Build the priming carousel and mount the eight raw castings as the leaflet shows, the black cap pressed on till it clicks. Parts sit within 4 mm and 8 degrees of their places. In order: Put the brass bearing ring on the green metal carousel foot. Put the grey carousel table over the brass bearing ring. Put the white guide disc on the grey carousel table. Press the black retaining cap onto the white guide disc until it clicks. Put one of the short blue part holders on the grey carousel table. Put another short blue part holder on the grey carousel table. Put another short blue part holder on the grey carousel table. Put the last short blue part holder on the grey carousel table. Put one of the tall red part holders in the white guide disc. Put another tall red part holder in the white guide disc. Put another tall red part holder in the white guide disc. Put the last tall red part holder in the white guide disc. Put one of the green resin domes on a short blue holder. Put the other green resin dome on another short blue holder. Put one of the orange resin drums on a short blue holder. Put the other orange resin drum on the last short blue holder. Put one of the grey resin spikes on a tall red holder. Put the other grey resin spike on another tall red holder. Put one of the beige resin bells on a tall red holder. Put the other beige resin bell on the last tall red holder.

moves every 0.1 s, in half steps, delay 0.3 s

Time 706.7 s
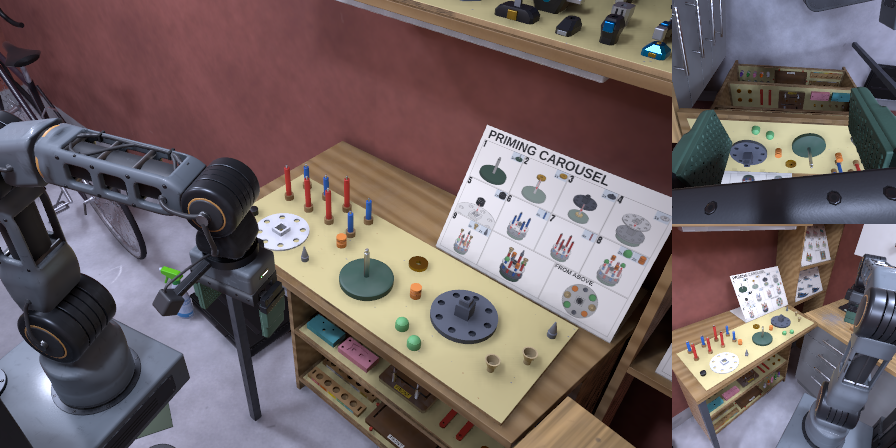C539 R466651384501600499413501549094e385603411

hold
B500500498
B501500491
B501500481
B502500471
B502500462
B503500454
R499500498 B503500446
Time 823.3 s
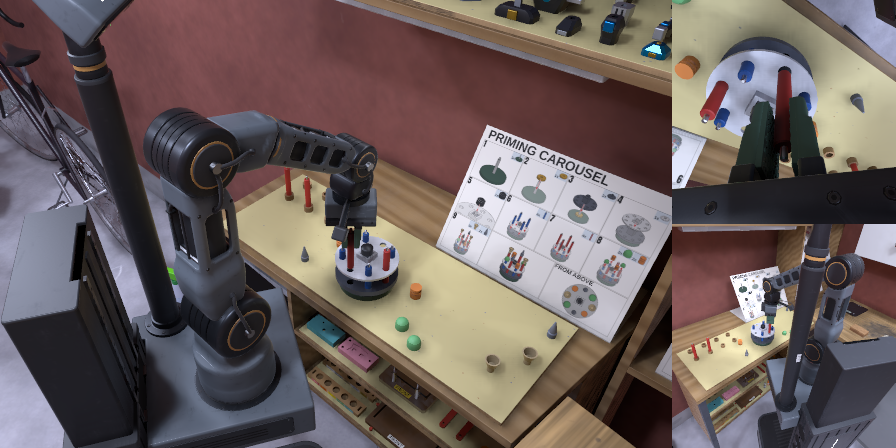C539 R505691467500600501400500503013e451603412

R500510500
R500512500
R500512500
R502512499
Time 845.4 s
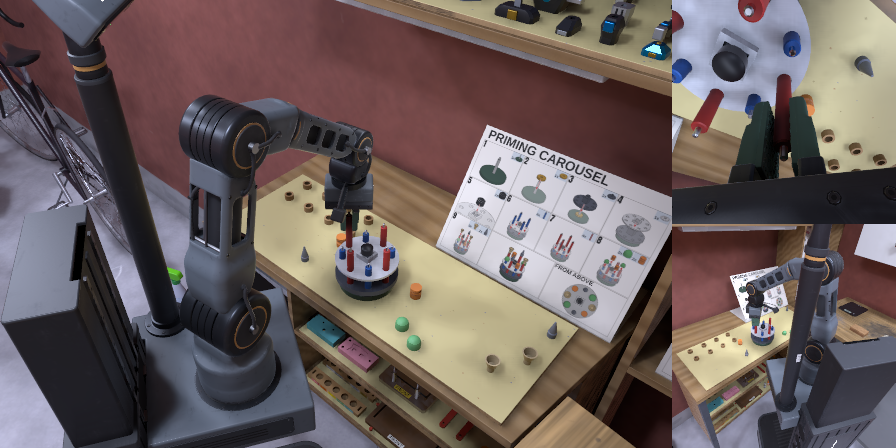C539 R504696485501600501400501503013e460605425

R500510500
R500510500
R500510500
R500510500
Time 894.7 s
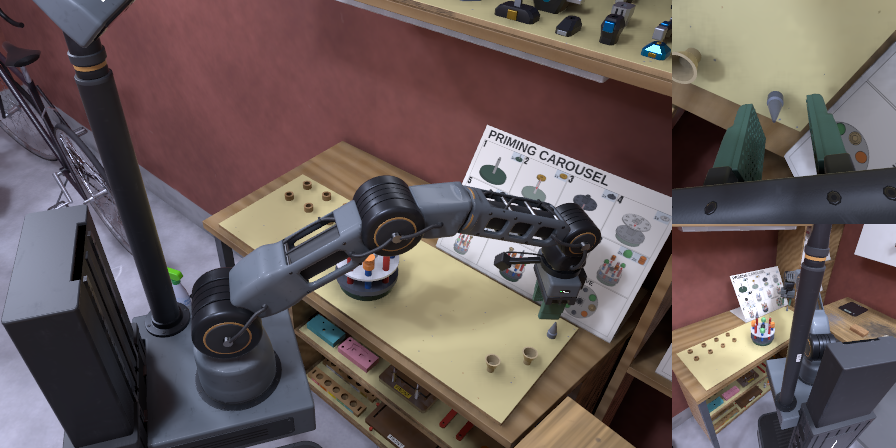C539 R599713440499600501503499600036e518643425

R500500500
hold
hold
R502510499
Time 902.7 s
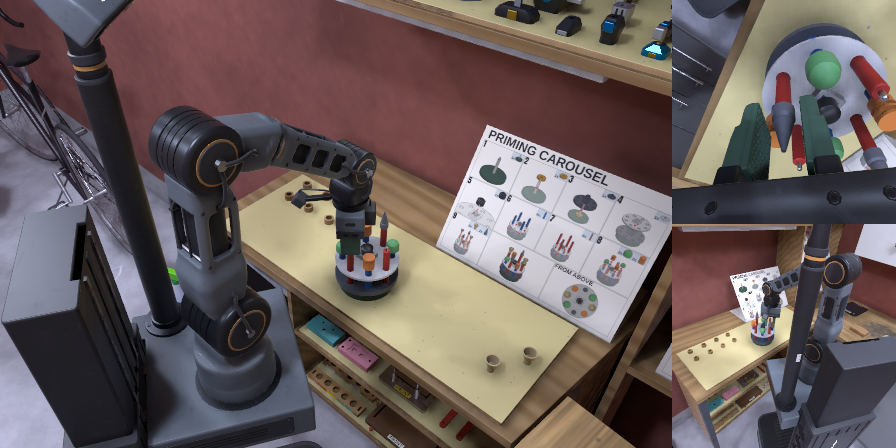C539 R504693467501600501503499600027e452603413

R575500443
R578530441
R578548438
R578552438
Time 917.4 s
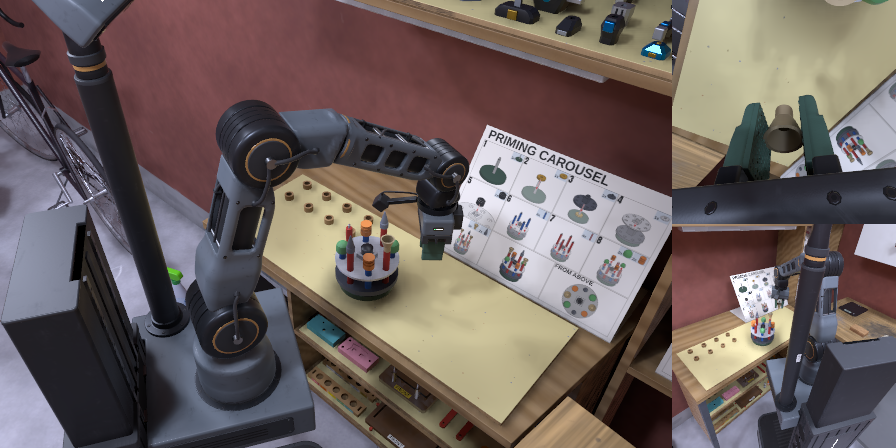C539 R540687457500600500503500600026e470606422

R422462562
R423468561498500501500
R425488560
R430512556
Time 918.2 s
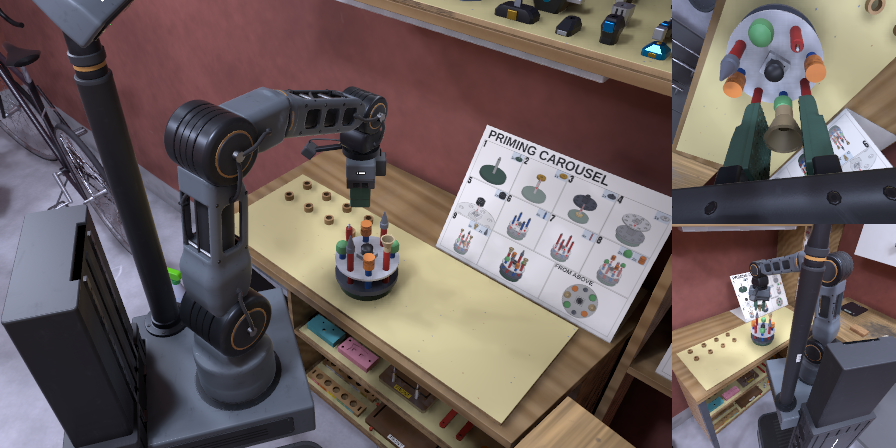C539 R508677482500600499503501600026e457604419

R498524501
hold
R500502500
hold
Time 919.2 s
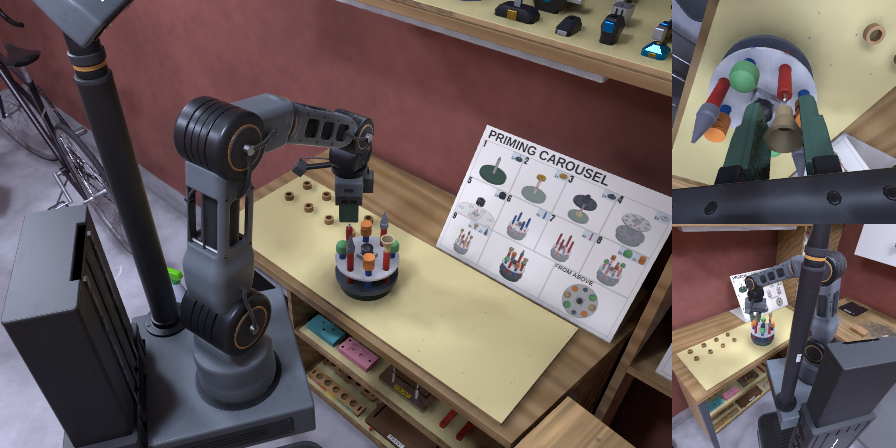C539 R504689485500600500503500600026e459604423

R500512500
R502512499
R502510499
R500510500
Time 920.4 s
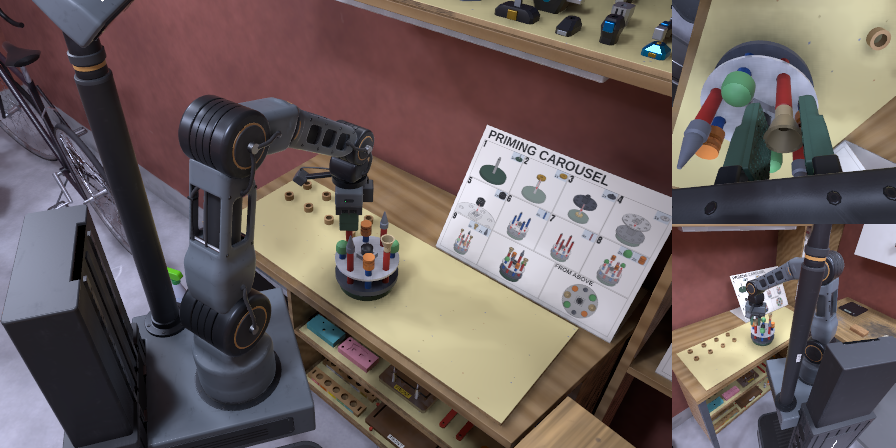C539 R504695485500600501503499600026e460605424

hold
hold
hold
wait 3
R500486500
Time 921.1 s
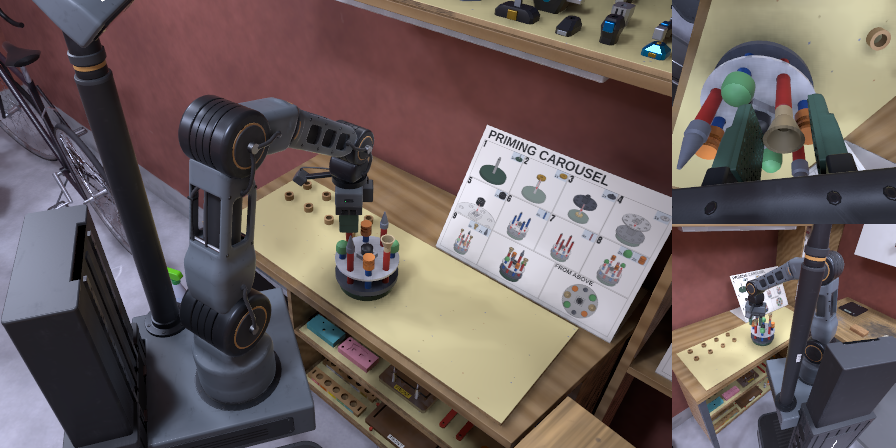C539 R504695485500600501503499600038e460605424

R500468500
R496450498
R488440497500500500540
R467434493500502500540
R447436490498504501540
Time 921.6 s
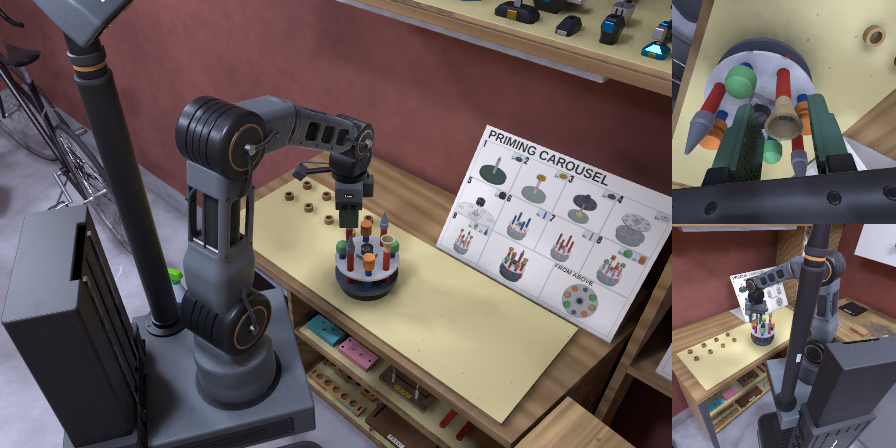C539 R504690485500600501503499600038e459604423

R429448483498506501540
R422462484498506501540
R428474485498504501540
R439484486498504501500
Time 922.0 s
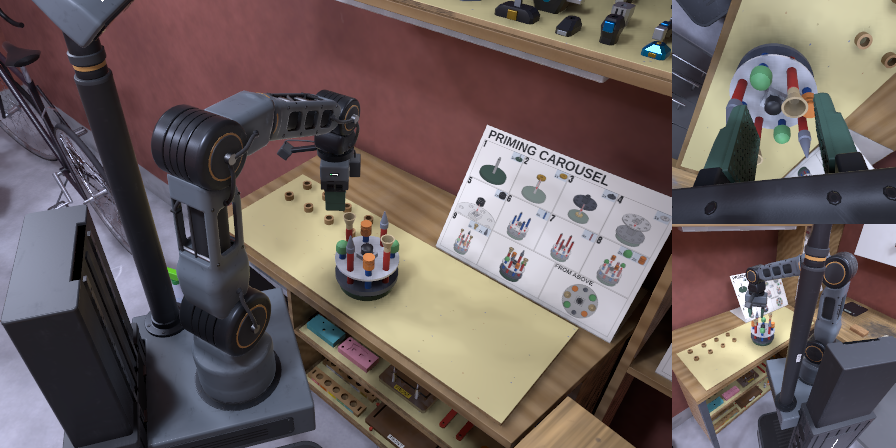C539 R495677484500600501505499600050e453603415

R457490490
R471494492500502500500
R485498497
hold
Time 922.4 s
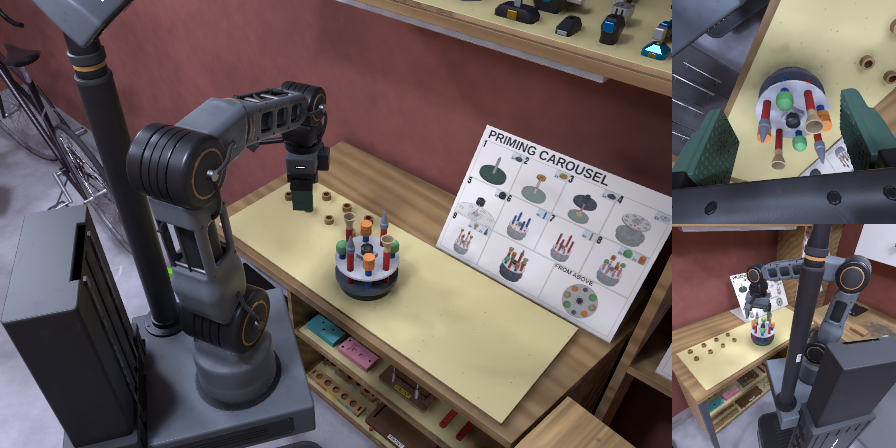C539 R481672480500600500508500600086e448604405

R500500500498500501500
hold
hold
hold
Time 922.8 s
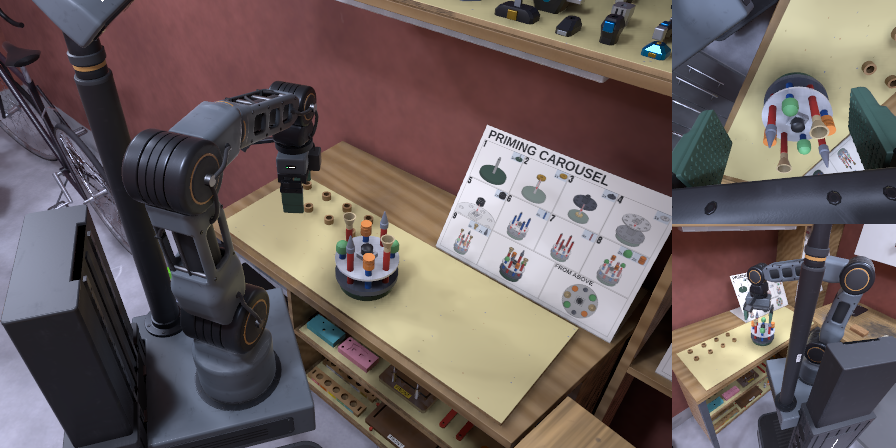C539 R479671480500600500509500600094e447604402

hold
hold
hold
hold
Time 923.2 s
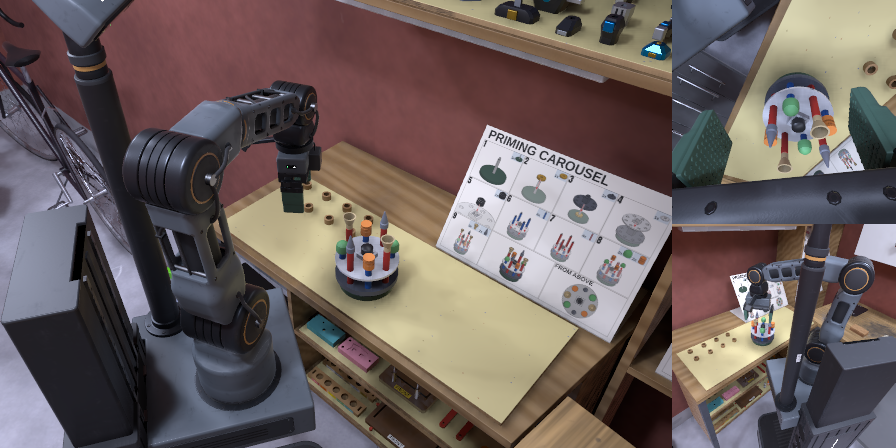C539 R479671480500600500509500600094e447604403

hold
hold
hold
hold
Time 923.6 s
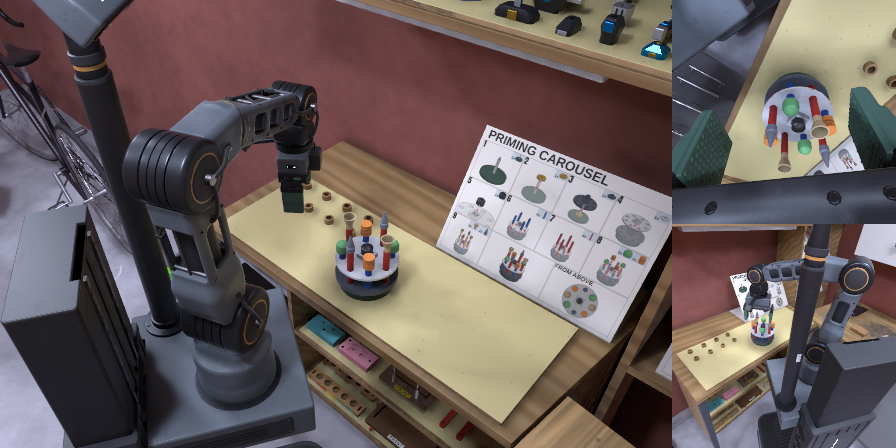C539 R479671480500600500509500600094e448604403

done
